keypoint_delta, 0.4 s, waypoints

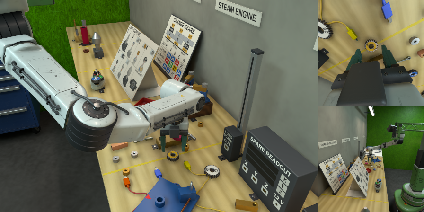R 48 630 714, 0 100 0, -100 0 -1, 61. Base. Camera 683, 0 54 84, 100 0 0

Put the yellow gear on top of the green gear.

R500538500 B500500500
